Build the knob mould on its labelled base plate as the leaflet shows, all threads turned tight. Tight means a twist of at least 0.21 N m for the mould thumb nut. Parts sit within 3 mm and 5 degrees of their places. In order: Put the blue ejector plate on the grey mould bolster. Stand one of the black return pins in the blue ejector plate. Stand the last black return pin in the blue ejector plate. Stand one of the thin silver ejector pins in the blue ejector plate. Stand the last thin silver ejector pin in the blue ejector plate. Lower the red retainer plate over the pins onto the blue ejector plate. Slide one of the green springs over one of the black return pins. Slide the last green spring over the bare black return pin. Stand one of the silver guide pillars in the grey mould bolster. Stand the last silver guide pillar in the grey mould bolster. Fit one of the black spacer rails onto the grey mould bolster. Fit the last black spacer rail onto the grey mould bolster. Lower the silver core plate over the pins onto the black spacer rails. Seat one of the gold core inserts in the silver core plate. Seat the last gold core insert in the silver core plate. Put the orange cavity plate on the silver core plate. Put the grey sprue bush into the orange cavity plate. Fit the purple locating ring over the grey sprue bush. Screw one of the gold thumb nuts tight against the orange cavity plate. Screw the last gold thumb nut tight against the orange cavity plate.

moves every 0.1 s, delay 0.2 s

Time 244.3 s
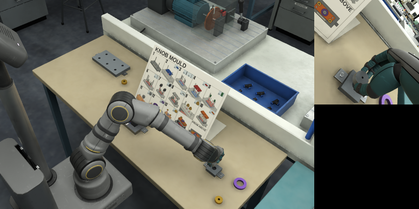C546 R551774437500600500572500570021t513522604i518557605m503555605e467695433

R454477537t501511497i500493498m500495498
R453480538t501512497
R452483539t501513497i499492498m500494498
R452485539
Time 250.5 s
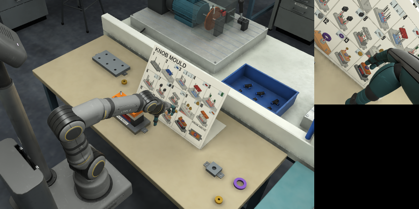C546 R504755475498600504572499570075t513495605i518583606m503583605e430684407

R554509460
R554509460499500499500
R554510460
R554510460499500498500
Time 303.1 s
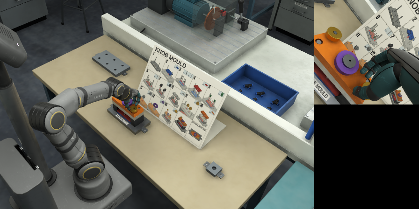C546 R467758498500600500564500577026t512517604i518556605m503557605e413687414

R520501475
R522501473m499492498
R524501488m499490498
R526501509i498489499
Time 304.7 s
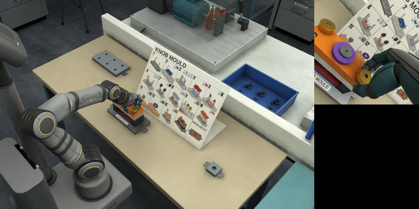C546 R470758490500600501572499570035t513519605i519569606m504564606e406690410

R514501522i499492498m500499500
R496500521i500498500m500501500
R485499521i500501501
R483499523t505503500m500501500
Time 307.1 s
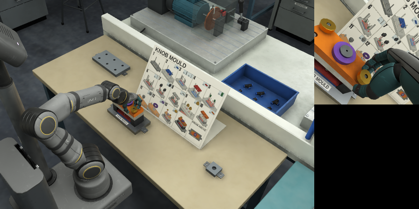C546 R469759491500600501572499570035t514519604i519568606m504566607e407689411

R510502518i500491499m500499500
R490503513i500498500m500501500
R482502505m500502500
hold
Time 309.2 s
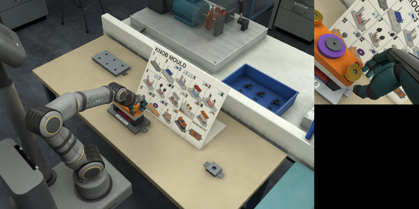C546 R476759492500600500572500569028t513518604i518559605m503558604e413687414

R483499523
R477500511t509506500i500501500
R474500493t509512500
R486500480t504507500
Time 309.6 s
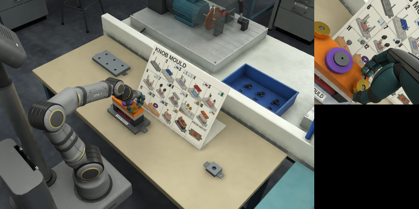C546 R469759499500600500572500569034t511514605i518560605m503560606e412687417

R506500478t500502500
R519501476t498499500m500496499
R522501473m499491498
R525501488m500490498
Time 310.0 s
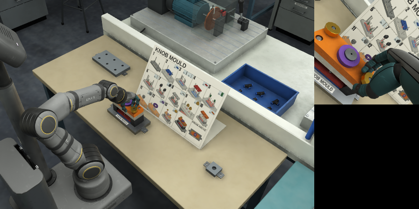C546 R467759493500600501572499570032t514520604i518561605m504568607e407689411

R526501509i499490499
R514501521i499491499m500499500
R496501521i500498500m500502500
R485499521i500501500
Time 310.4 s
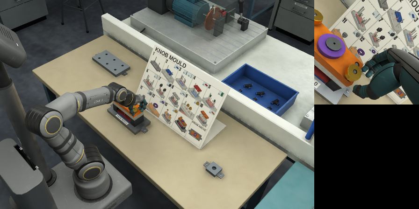C546 R475759491500600500572500569028t513519604i518560605m504558605e411688412

R483499523t505502500
R477500511t509507500
R474500493t509512500
R486500480
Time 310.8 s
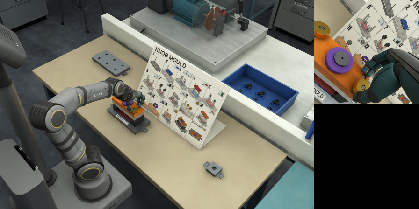C546 R470759498500600500572500569038t509510605i518560605m503560605e413687416

R506499478t500501500
R519501475t498499500
R522501473m499492499
R524501488m499490498
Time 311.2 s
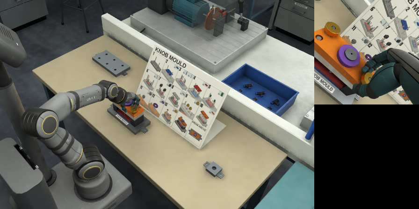C546 R467759493500600501572499570032t515520604i518561605m505568606e408689411

R526501509i498489499
R514501521i499491499m500499500
R497501521i500498500m500501500
R485500521m500502501
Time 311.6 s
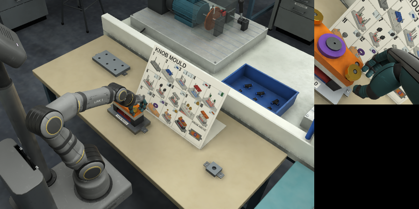C546 R475759491500600500572500569028t513519604i517560605m503558605e412688411

R482499523t505502500
R477499511t509506500i500501500
R473500494t510512500
R486500480t504507500
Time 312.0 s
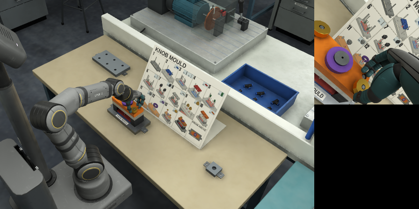C546 R469759499500600500572500569034t511514605i518560605m503560605e413687416

R506500478t500502500
R519501475t498499500m500497499
R522501473m499492498
R525501488m499490498
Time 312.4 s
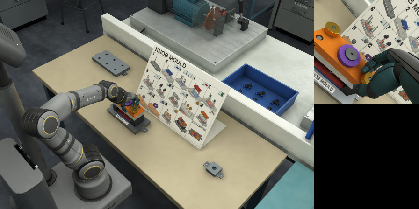C546 R468759493500600501572499570034t514520604i519564605m504568607e409689410

R526501508500499500500i498489499m500493498
R510502518500492500500i499491499m500499500
R490503513500486500500i500498500m500501500
R483502504500488500500i500501501m500502501
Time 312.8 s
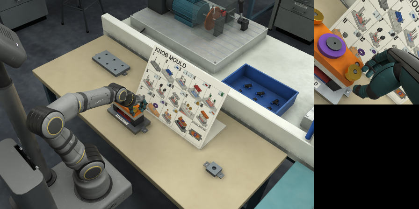C546 R475760491500600500571500570028t513519604i518560605m503558605e413687411

hold
R498500500500498500500i500501500
hold
hold
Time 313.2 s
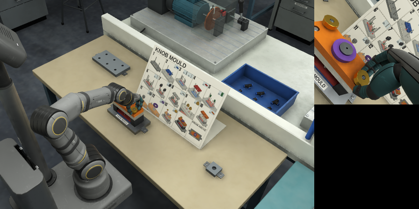C546 R471760493500600500562500579030t513518604i518560606m503560605e416687410

Rt500503500i500496500m500497500
Rt500505500i500495500m500495500
Rt500505500i501500500m500494500
R501500500t500499500i500501500m500494500
Rt501511497i500491498m500497498
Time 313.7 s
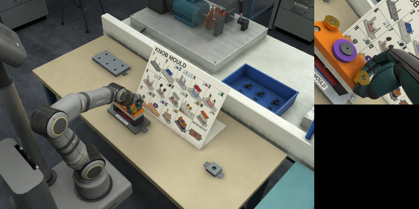C546 R471760493500600500561500579026t513520605i518559606m503557606e416687410

Rt502520494i499485496m500494497
Rt501515496i499489498m500496498
Rt501517495i499489497m500495498
Rt501519494i499487496m501494498
Rt502521493i499486495
hold
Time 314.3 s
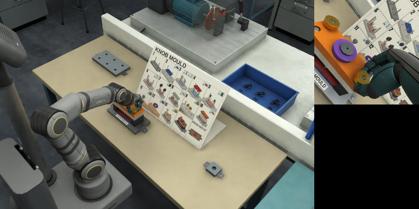C546 R471760493500600500561500579022t513522604i518558605m503556605e416687410

R501499500500502500500e504499498
R501500500500508500500i500486496m500493497
R501500500500514500500
R501499500500518500500
R501499500500519500500
R502499500500520500500t504523492i498484495m501492497
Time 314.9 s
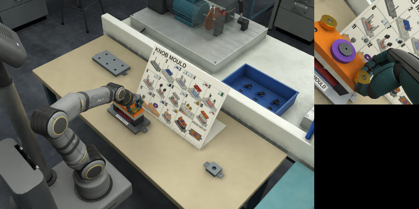C546 R471760493500600500570500572022t511522604i519557605m503556605e414687411

R502500500500520500500t506526490i498483494m501491496
R502500499500520500500t507529488i498481493m501490496
R501499500500519500500t509529488
R501499500500519500500e493503512
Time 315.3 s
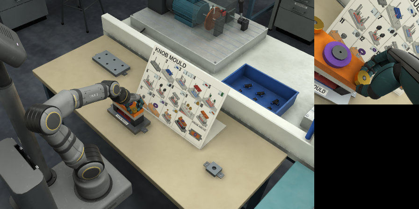C546 R471760493500600500585500553021t508523604i519557605m504556605e408689416

R501499500500519500500e499501511
R501500500500520500500e504499510
R501499501500520500500t512528488
R501499501500520500500e504499512
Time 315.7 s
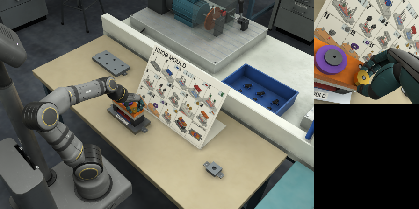C546 R471760493500600500595500531020t507523603i520556605m504555605e407689420

R501499501500519500500t514528488i497481493
R501499501500519500500
R501499501500519500500
R501499501500520501500t516529488
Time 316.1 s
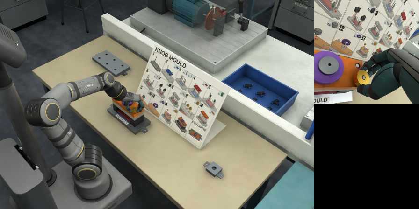C546 R471760493501600500600499507020t507524603i520556605m504555605e408689424

R501499501500519501500
R501500501500515501500
R501500501500511500500t517529487
R501499501500508500500
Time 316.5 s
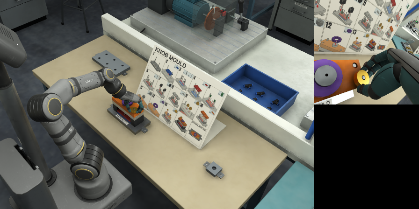C546 R471760493500600500599500486020t507523604i519556605m504555604e408690429

R501499501500507500500
R501499501501507501500t518529487m499492497
R501500501500507501500e495504509
R501500500500500500500t519530486e500500500
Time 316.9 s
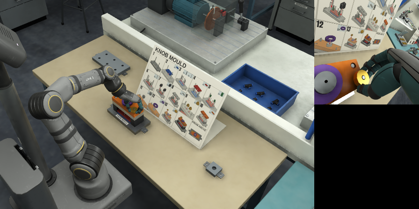C546 R470760493501600500597499474020t507523604i519557605m504555604e407691432

hold
R501500500500497500500i497480492m501494498
R502500501
hold
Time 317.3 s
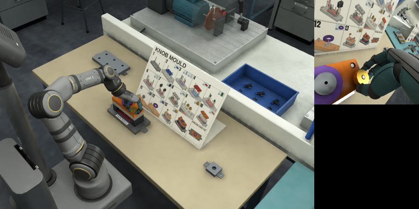C546 R470760493501600500596499473019t510523604i519557605m502553604e407691432

hold
R502500504501503500500t514529486i501480493m500498499
R502500503501507500500
R502500503500510500500
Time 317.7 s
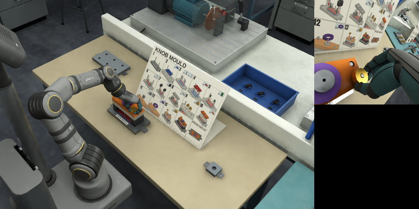C546 R470760492501600499596499473018t512523604i516557605m503551604e407691432

R502500504500511500500i499479492
R502500504500511501500
R502500504501511501500t514528487i498478492m501500500
R502500504501511500500
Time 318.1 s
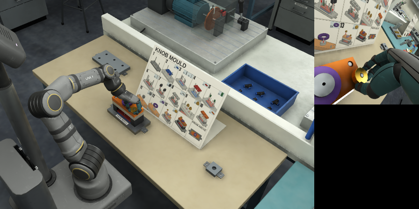C546 R470760492501600499593499462017t512524604i518558605m503550603e406692436

R502500504501511500500
R503499504501509500500t505526489i501480493m500496498
R504499505501507500500
R504499505500505500500
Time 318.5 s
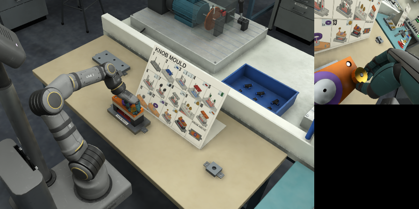C546 R469761492501600499587499451016t511526603i515557605m504551603e406693439

R503499504500504500500
R502499504501503500500t510523490i500481493m500498499
R502499504501503500500
R503499504501505501500t511521491
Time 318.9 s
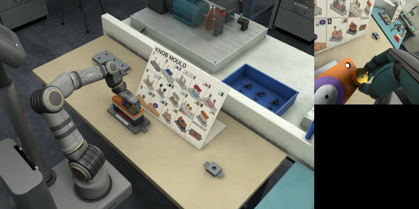C546 R470761492501600499583499444014t507527603i517557605m503550603e405695441

R503499504501507501500
R503499504501509501500
R502499504500510500500
R502499504500510500500
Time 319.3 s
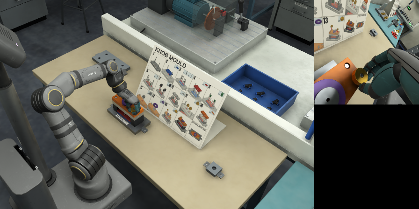C546 R469761492500600499578499437013t506528602i517557605m503550603e405696444

R502499504501510500500t513521492
R502499504501507500500
Rt515520492
R503499504
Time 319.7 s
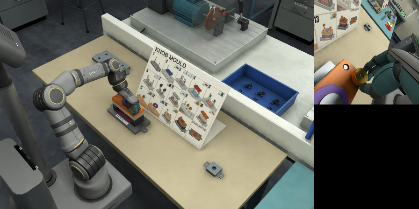C546 R469761492501600499569499428012t505529602i517557605m503549602e405698448

R503499504501500501500t516518493i499482494m500499500
hold
R502500501500500500500t517517493
Ri500483494
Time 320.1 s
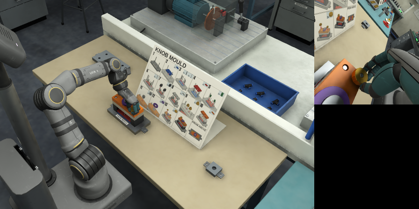C546 R469761492501600499567499426011t505529602i516557605m503549603e405698448

R502500501t517518493
hold
hold
hold
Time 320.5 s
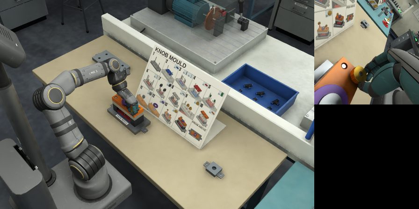C546 R468761492501600498567498426010t509530602i515555604m503548602e405698448

Rt508509497i501492498
Rt501501500i500499500
Rt500499500i500501500m500501500
Rt501499500i500501500m500502500
Rt503499500i500501500m500503500
Rt503498500i500502500m500504500
Rt506490501i501508500m500510501
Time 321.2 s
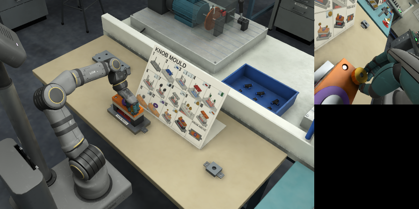C546 R469761492501600498567498426014t506527602i515558605m503549602e405698448

Rt508485502i501512500m500513502
Rt509484501i502509500m500511502
Rt507486501i502502500m500507502
Rt505490501i501497500
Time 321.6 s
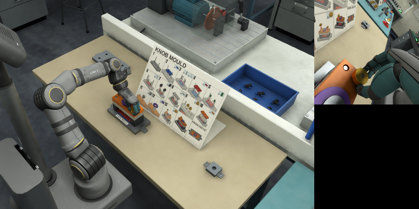C546 R469761492501600499567498426029t510520603i516565605m503558603e405698448

Ri501497500
R502500502m500501500
R505498505501500501500t499500500
R507497507502497501500t499502500
